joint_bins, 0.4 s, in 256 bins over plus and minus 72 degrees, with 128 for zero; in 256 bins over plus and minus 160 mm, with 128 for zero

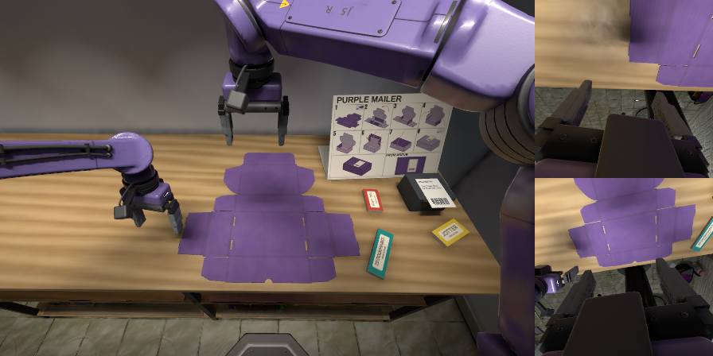R joints 134 5 65 73 103 107 -157, 488 25 365, 0 0 -100, 0 -100 0, 94. L joints 142 46 24 116 -35 -81 51, 409 277 149, -21 3 -98, -18 -98 1, 94. Torso joints 753. Base. Head 0 50. Camera 127 0 665, 64 0 -77, 0 -100 0

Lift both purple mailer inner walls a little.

128 128 128 128 128 128 128 255 121 144 143 126 110 122 147 255 128 128 128 128 128 128
